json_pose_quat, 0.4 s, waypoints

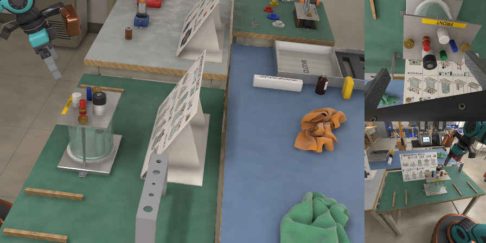R 375 -2 1107, 37 0 -93, -3 100 -1, 110. Camera 334 -1427 1841, 24 80 -54, 97 -24 7
{"arm": {"position": [0.375, -0.002, 1.107], "rotation": [0.188, -0.015, 0.982, -0.001], "gripper": 0.110}}

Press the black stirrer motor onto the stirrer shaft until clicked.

{"arm": {"position": [0.371, -0.002, 1.108], "rotation": [0.181, -0.014, 0.983, 0.001]}}
